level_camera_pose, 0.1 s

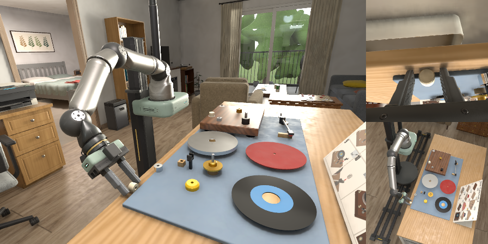R -154 327 439, 64 71 -30, 42 0 91, 38. Base. Camera 343, -1 33 94, 100 4 0
R462582360564571470542500591038 B500500500

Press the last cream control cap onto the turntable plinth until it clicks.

hold
